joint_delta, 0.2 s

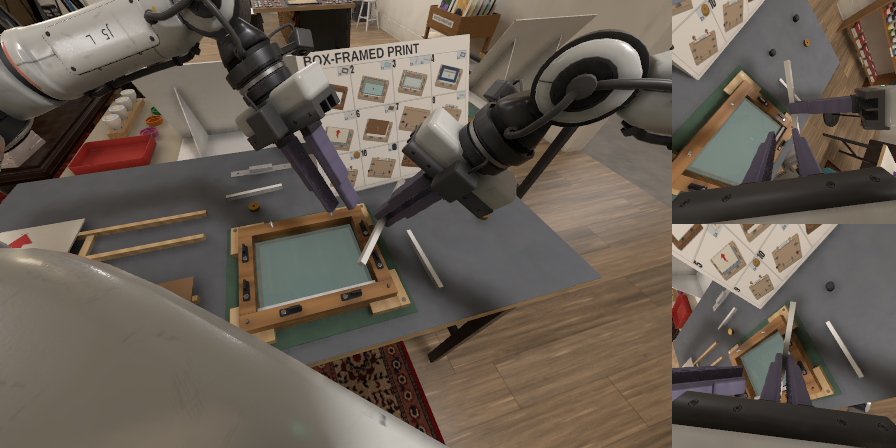R joints 110 21 -102 101 -65 54 74, 420 77 122, 1 50 -87, 0 -87 -50, 8. L joints 95 65 -77 118 -60 77 55, 380 145 161, 0 -55 -83, 0 -83 55, 30. Torso joints 308. Base. Camera 139 34 422, 58 28 -77, 44 -90 0

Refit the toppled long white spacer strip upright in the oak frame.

R523456495465512551512499 L543468485487477568537500
